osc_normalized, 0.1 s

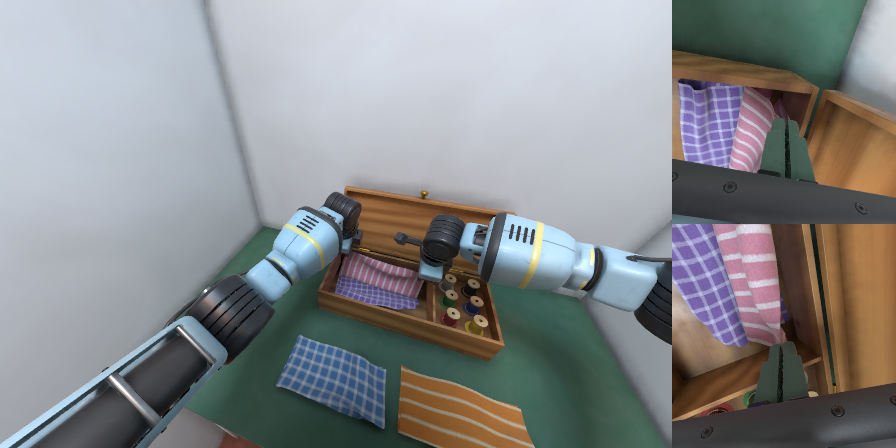R 565 -247 108, 32 -11 -94, 89 -31 33, 2. L 653 -39 114, 32 -11 -94, 89 -31 33, 2. Base. Head 0 38. Camera 152 -1 609, 79 0 -62, 0 -100 0

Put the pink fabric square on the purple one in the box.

[-0.002, 0.000, -0.017, 0.000, 0.000, 0.000, 0.99, -0.008, 0.002, -0.014, 0.000, 0.000, 0.000, 0.97, 0.000, 0.000, 0.000, 0.000, 0.000]
